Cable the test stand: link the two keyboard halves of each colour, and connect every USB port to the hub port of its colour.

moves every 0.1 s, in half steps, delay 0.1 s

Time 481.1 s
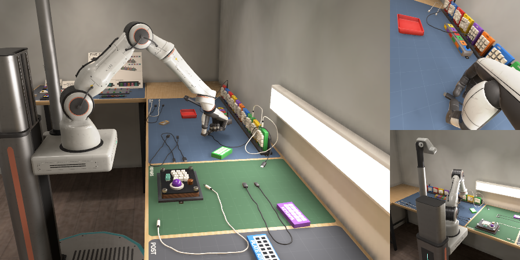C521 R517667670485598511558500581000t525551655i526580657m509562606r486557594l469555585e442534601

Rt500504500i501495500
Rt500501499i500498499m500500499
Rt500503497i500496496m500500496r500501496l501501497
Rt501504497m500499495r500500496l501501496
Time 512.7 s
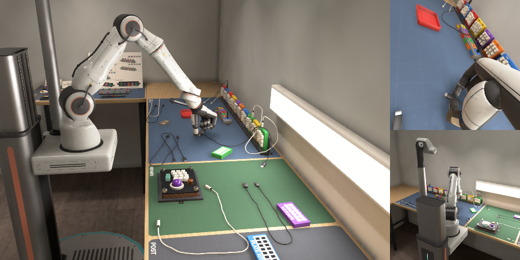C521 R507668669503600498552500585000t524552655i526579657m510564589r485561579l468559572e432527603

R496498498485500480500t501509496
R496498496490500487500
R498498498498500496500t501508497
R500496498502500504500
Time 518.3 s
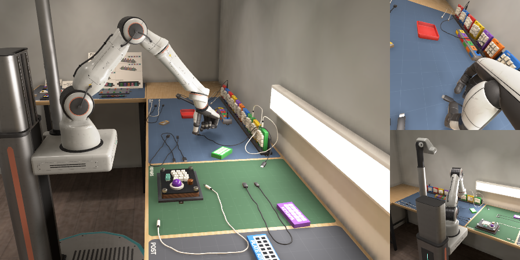C521 R505665669483598509550500586010t524544655i525589656m509561605r486557594l470556584e437529600

R498514498
R498508498
R498506498
hold
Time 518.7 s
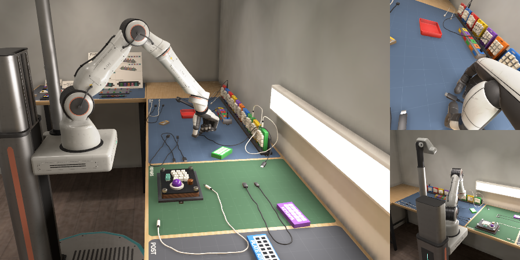C521 R505668670483598509549501587010t524544654i525589656m509561605r486557594l470556584e438531601

hold
R500500498
Rt500500501
Rt500502501i500498501
Rt500504501i500496501
hold
Rt500503500i501495500
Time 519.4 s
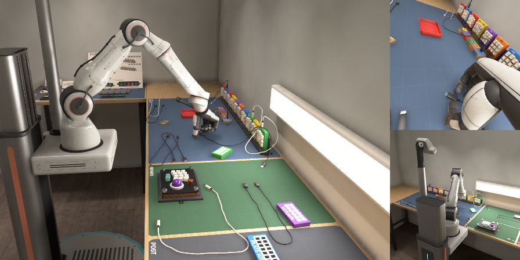C521 R505668670483598509549500587006t525547655i525587657m509561605r486557594l470556584e439531601

Rt500503500i501495500
Ri500495500
Rt499503500i500495500
Rt499503500i500495500
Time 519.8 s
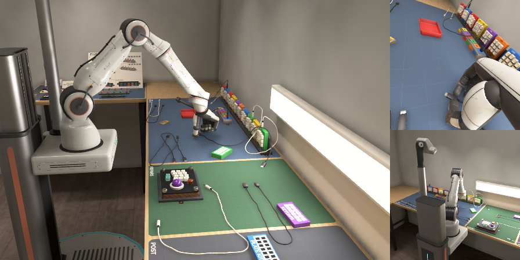C521 R505669670483598509549500587000t525550654i526581657m509561605r486557594l470556584e439531601

Rt500503500i501495500
Rt500500499i500499499
Rt500502499i500498498m500501497r500501497l500500498
Rm500500496r500500496l500500496
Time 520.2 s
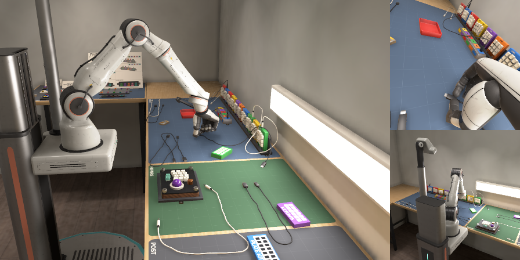C521 R505669670483598509549500587000t524551654i526579657m509561605r486557594l470556584e439531601

Rt501503499i501496499m500500495r500500496
Rm500500495r500500496l501501497
hold
Rt500504499i500496498m500501497r500501497l500501497
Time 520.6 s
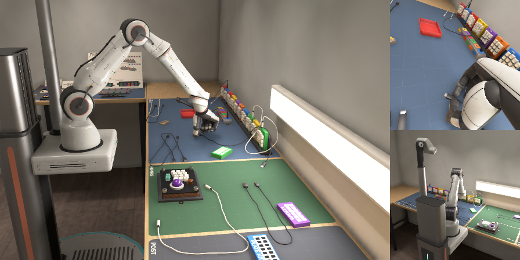C521 R505669670483598509550500587000t525551654i526579657m509562599r486557588l470557579e439531601

Rt500505499m500501496r500501497l500501497
R498498498i501495498
R498492498t501505498m500500499r499501499
R498486498m500499501l500499501
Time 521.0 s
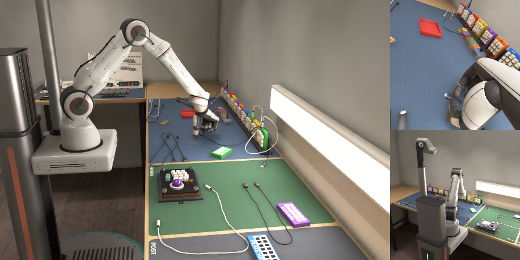C521 R505668670483598509549501587000t524552654i526579657m509563594r486558585l470558576e439531601

R498476498
R498470498t501506498i501494497m500500499r500501499l501500500
R502460498502500496500t501507497i501493496m500501498r500502498l501501498
R508454499505498491500m500501497r500501497l501501497
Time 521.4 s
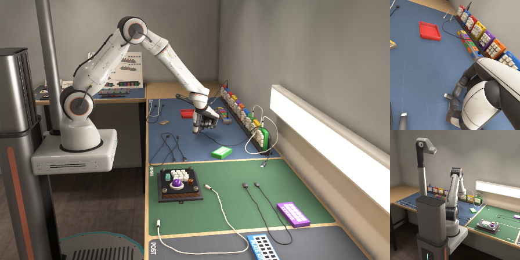C521 R505663670483598509550500587000t525552654i527578657m509562595r486559585l469557577e437529600

R516454500512494482500t501508497i501492496m500501496r500501497l500501497
R525454503517492474500r500501497
R527458503517490470500t501509496i501491495l500501498
R529464503514492468500t501510496m500500499
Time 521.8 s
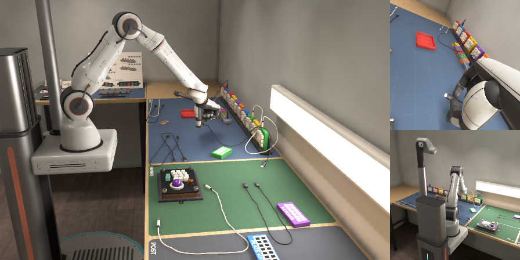C521 R510653671498598518544485588000t525552655i526578657m509564590r486560581l469559573e432525597

R530470502514494466500i502490495l501500500
R530474502512496464500m500500501r499500501
R530476502506498463500t502511495i502489494l501499501
R531476504503498461500m500499502l500499501
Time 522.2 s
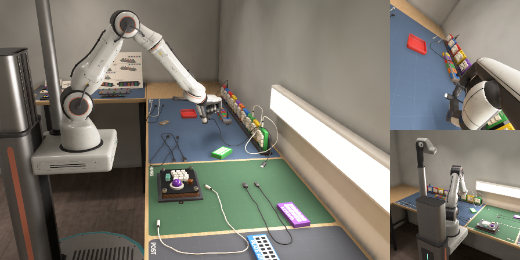C521 R518647672522594527534467588000t524552655i526578657m509564590r486560581l469559573e431523595

R527478505500500462500t502512494i503488493r500500501
R529480503498502462500m500500501
R529482503496502462500
R529482505492504463500t502514493i501486492r500500499
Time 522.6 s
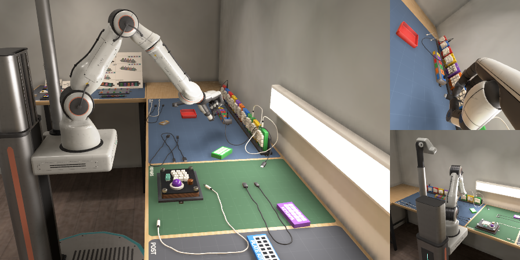C521 R526642674547584526523460589000t525552655i528577656m509563592r486560582l469558574e429522596

R529482505490506463500
R529484505488506465500t502516492m500500499r500501499l501501500
R529486505484506466500
R529484505482508466500
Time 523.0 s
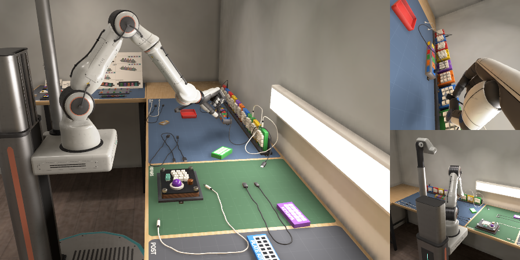C521 R534638675568571517516462591000t525552655i526577656m509563592r486560581l469559574e429523598

R529486505480510468500t503517491i503486493m500501498r500501498l500500499
R531488504478510470500
R531488506478510470500
R531486506476512471500
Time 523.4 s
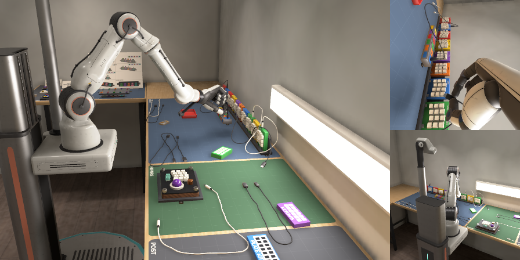C521 R542635675584555503515473595000t526552656i529576656m509564590r486561580l469559573e429525603

R533488506475514473500t502518489
R533490506475514477500
R535492506473514477500
R539492507473514479500
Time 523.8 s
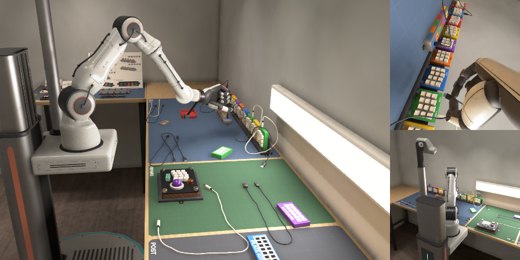C521 R550633676592537485521488597000t526552656i529576656m509564589r486561580l469559573e431529610

R546494511476516481500
R550498510482514484500
R543502507491508491500
R533504504499504494500
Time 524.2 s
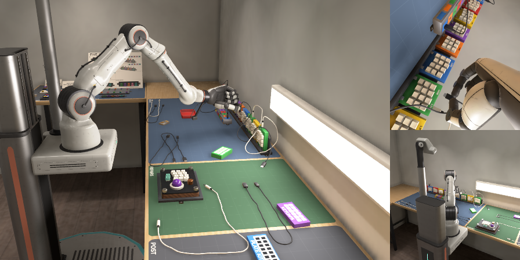C521 R561632677593522470530501595000t526552656i529576656m509564589r486561580l469559573e435537617

R516500502
R504500500
Rt502516490i499489494m500500499l501501499
Rt502512493i498493497r499501499
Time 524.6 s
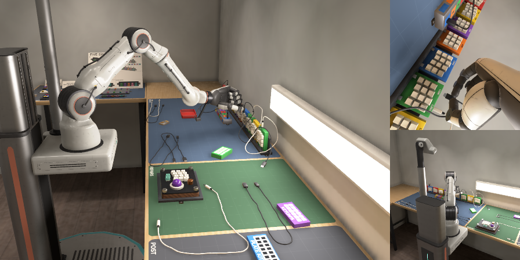C521 R564632678593521469531500595000t526552656i529576656m509564589r486561580l469559573e437541619

Rt502509494i498496498l500501499
Rt503510494i500496499r500500499
hold
R502496500500504500500t503513493i501494498m500500501r500499501l501499501
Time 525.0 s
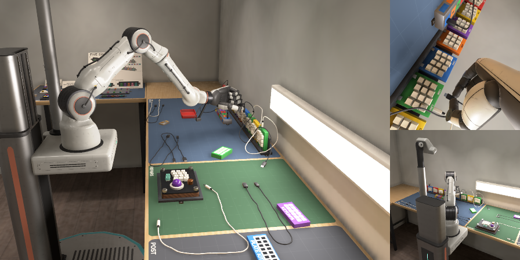C521 R564632678593521470531500595000t526552655i526577656m509564589r486562579l468560571e437541619

R510496503498514500500t503517491i502489495
R519496506496524500500t502517490i502489494
R523496505494530501500t503519488i503487493
R523496505494532501500t503522486i503484491r500501499
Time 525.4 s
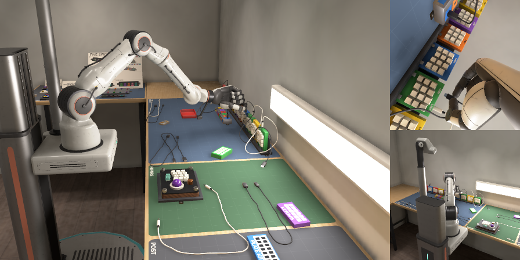C521 R567632678588520458543502590000t526552656i526577656m509564589r486561580l469559572e438544622

R521496508494530503500t503525484i503481489
R521498506496526502500t503528482i502479487
R517502504498514500500t504531479i503476484
R514504500t505533477i504475483m500500499
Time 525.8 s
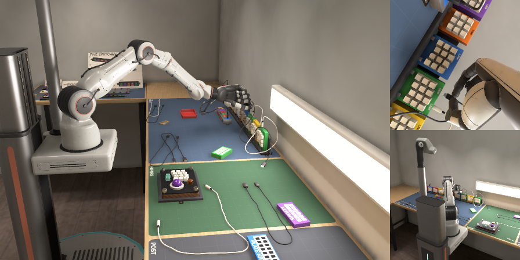C521 R572632679577520440560506579000t526552656i527576656m509564589r486561579l469559572e440554629

Rt505533477i505476484
Rt504529481i504479488m500500498r499500499l500501499
R498498498t503525484i503483491m500501497r499501497l500501498
Rt503521486i502487493m500501497l500501498
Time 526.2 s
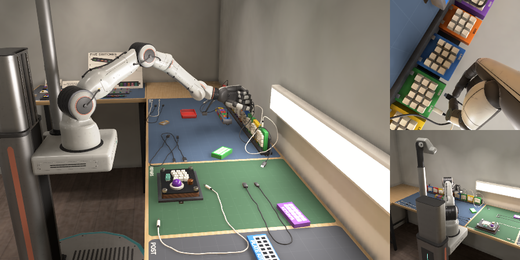C521 R573633679577519439561506579000t526552656i527576656m509564588r485561579l468560572e441557630

Rt502518488i501490495m500501499
Ri501490496m500500501r500500501l501500501
hold
Rm500499502l501499501
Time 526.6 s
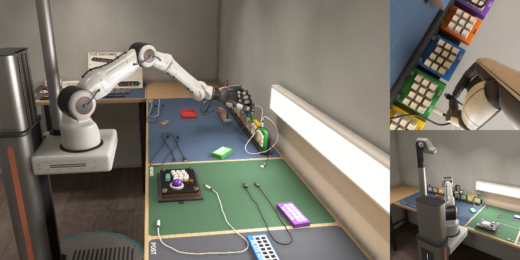C521 R574633679577519440561506579000t526552656i526576656m509565587r485562578l468560571e441557630

R500498498500496500500
R500502496498488500500
R500502496498488500500
R500504496t503519487i502489495m500500501l501500501
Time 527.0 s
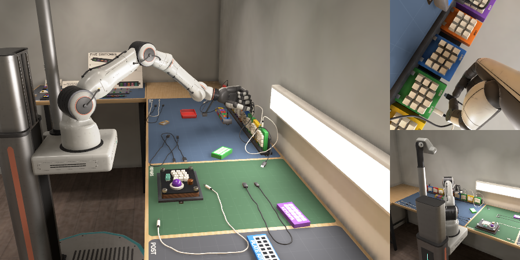C521 R574633679580519443556507582000t526552656i526576656m509564588r485562579l468560571e441556629

hold
R498504498t503518488i502490496
hold
R496500498
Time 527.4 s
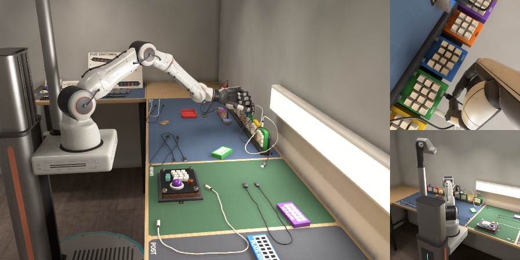C521 R574634679581519444555507583000t526552656i527577656m509564589r485562579l468560572e441556628

hold
R496500498
R494500497t503521486i502488494
Rt503524484i502485492
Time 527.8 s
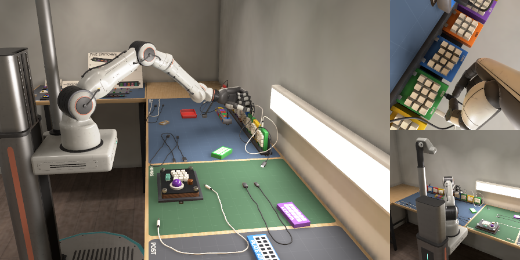C521 R574634679581519444555507583000t526552656i527577656m509564589r485562579l468560572e441556628

Rt503527481i503482490
R500500498t504529479i504479488
R500502498t505532477i505477486
R500504498t505533476i505475485
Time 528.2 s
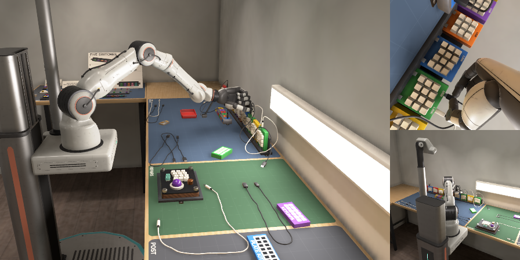C521 R574634679581519444555507583000t526552656i527577656m509564589r485562579l468560572e441555628

R500506498
R500508498t505533475i505476485
R500510498
hold
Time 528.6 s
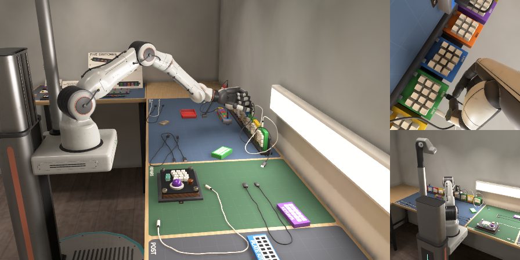C521 R573635679581519444555507583000t525552656i526577656m510564589r485562579l468560572e441556629

R500512496
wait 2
R500512496502502500500
R500514496502504500500
R500516496504504498500
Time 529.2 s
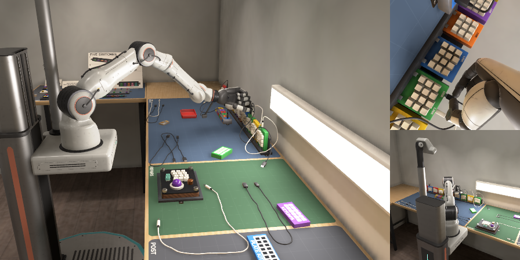C521 R573635679581519444556506583000t525552656i526577656m510564589r485562579l468560572e441556629

R500518496504504498500
R500520496504504500500
R500520496504504500500
R499520494t504531479i506473480
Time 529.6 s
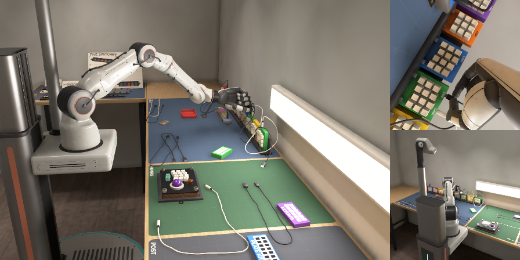C521 R573635679580519442558503581000t525552656i526577657m510564589r485562579l468560572e442558630

R499522494502502500500
R499522494500502500500
hold
hold
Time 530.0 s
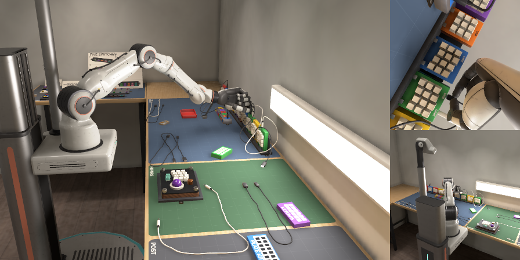C521 R573636679579519442559502580000t523552656i526577656m510564589r485562579l468560572e442559630

R499518494
hold
hold
R499520494502502500500
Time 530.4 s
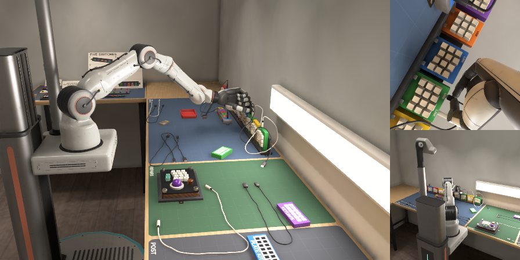C521 R573636679579519441559502580000t523552656i526576656m510564589r485562579l468560572e442559630

R499522492502504500500
R499524494502504502500
R499526494502504502500
R497526492
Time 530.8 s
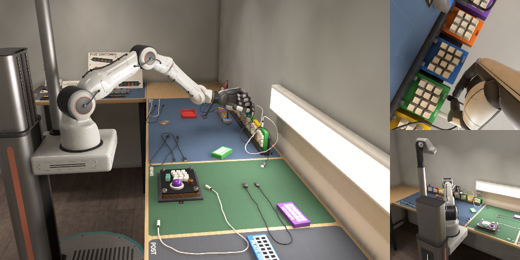C521 R574636679578520440561500579000t521552656i527576656m510564589r485562579l468560572e442560631

R497526492500502500500
R497526492
hold
hold
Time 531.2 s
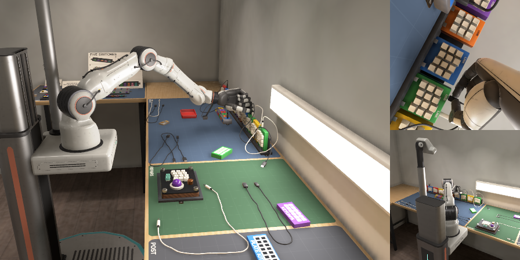C521 R574637679577519439562499578000t519553656i527576656m510564589r485562579l468560572e442561631

hold
R497518492502504500500
R497514492504508498500
R497524492504506498500
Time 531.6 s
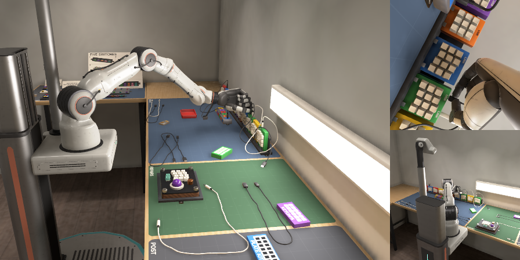C521 R574637679576519438564497577000t518553656i527576656m510564589r485562579l468560572e442562632

R495536491
R495538491
R497532490
R497516492
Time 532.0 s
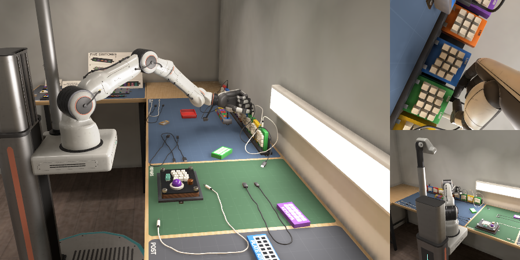C521 R573639679575519437565495576000t516553656i527576656m510564589r485562579l468560572e443565633

R497508492
R497504492
R497502494
hold
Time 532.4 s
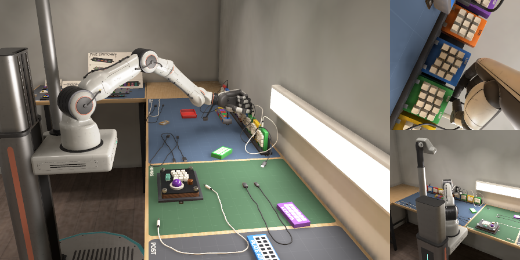C521 R574639679575520437565496576000t516553656i527576656m509564589r485562579l468560572e442564633

hold
hold
hold
hold
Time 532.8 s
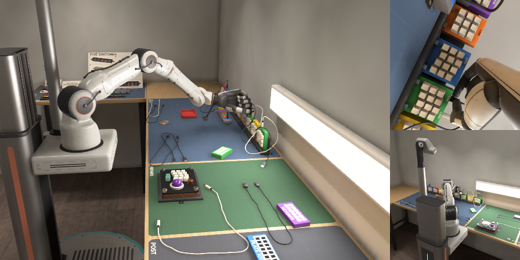C521 R574638679575519437565496576000t517553656i527576656m509564589r485562579l468560572e442564633

hold
R498500496
R500496496
R500494498
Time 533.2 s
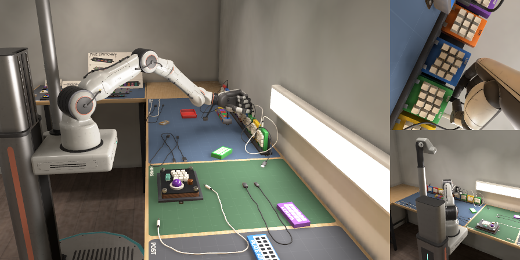C521 R574638679575519437565496576000t517553656i527576656m509564589r485562579l468560572e442564633

R500492496
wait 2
R500494496t506516491i502486492
R500496498t499500500i500499500l500500501
Rt500499500i500501500l500500501
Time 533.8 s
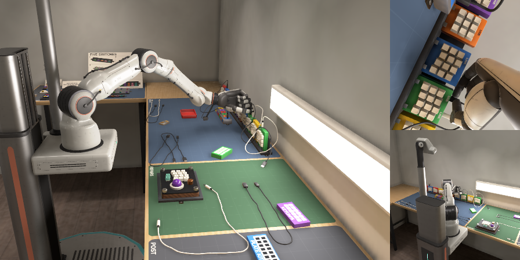C521 R574638679575520437565496576000t517553656i527576656m510564589r485562579l468560572e442564633

R500496496t500498500i500502500l501500500
Rt501498500i500503500l501500500
R498498498t500497500i500503500
R492496503t504494499i499507500m500498506r500498505l501497503
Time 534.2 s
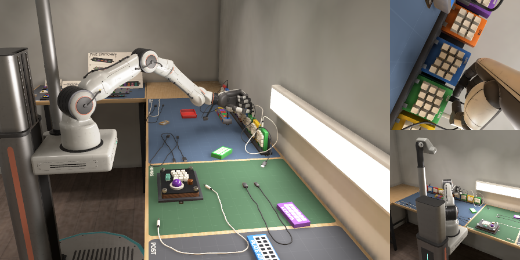C521 R574638679575519437565496576000t517550656i527578656m509564589r485562579l468560572e442564633

R485494508t505496499m500497510r500499506l501498503
R478488515t506499499i499504501m500497511r500496509l501499506
R472482519i499502501m499500509r500499506l501499504
R463470527t502502500m499500503r500501505l502497505
